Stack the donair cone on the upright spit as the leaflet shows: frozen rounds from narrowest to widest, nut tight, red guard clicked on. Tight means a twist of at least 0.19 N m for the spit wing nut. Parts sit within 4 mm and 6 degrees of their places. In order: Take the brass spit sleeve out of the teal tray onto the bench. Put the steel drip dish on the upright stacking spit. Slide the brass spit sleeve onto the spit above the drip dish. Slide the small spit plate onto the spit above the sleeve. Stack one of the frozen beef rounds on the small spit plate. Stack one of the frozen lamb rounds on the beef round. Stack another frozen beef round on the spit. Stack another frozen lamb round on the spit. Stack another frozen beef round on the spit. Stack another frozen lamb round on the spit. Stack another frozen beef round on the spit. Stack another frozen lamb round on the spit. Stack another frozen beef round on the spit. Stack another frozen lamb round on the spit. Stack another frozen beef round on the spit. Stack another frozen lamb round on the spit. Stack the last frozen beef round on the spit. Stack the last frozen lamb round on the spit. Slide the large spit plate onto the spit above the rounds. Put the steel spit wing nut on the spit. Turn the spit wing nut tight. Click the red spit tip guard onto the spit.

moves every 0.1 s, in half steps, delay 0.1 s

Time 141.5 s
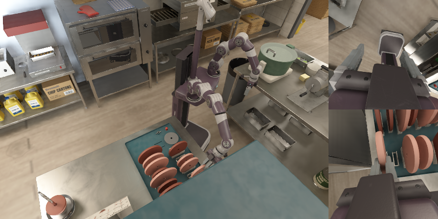C548 R564794390445577468450501587016e580721468 L683796565499600501443500418094e645688593

R499398502
R499398502
R500410502
R500428502
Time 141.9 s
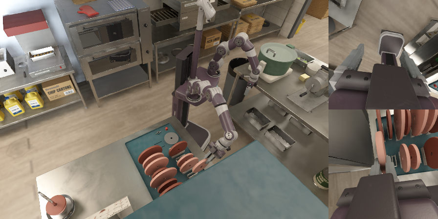C548 R564776390445577468450501587016e579714472 L683796565499600501442500418094e645688593

R499452502
R499476502
hold
hold
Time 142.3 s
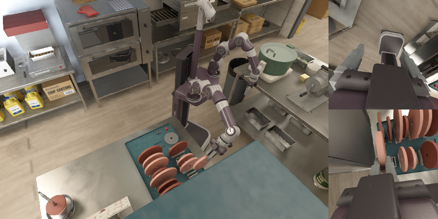C548 R564768390444577468450500587016e579711473 L683796565499600501443500418094e645688593

hold
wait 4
B498500502
B491501507
R500494506 B482501515
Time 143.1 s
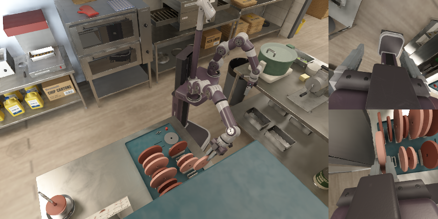C548 R565769390445577467450500586016e579711473 L683796566499600501443500418094e644688594

B472502523
R494490510498500500500 B463502530
B455503536
B448503543
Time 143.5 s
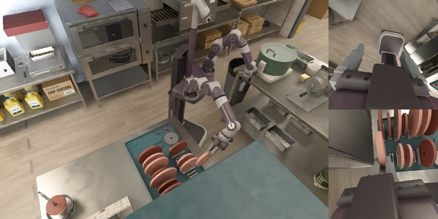C548 R570768400448576462442501582016e576710485 L671796586499600501451500413094e630688611

B442503548
B438502551
R497496503 B435502554
B433503555
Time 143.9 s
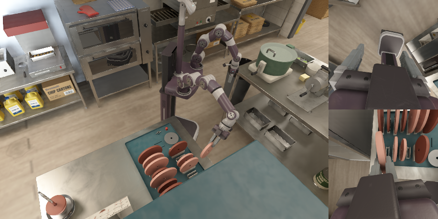C548 R576768415453576456432500573016e571711497 L652796613499600500463500407094e611688628

B432503555
B433503555
B436502553
B440502550
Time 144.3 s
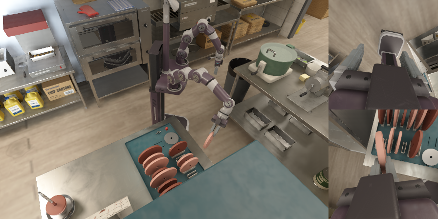C548 R580768434461576448420501561016e562711515 L622796642499600500479500402094e579688650

B445503545
B451503540
B459502534
B467502527
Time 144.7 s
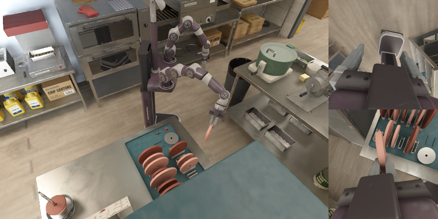C548 R581768451469576443413501548016e551711530 L592796663499600500493500400094e545688667

B477502519
B486501511
B494500505
B496498503
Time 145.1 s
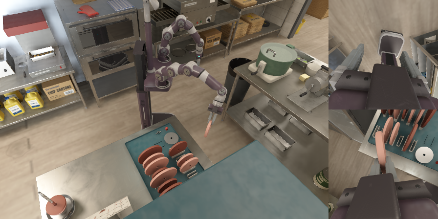C548 R580768456471576442411501545016e547711533 L583796668499600500497500400094e537688670

B491495505
B484492508
B478489512
B472486515
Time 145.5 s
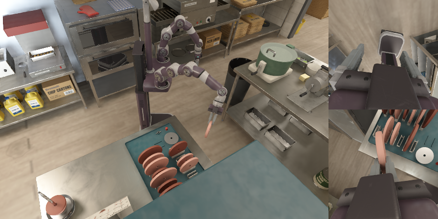C548 R580768455472576442410500543016e545711533 L579796667499600500499500400094e531688669

B466483518
B461481521
B457478524
B453476527
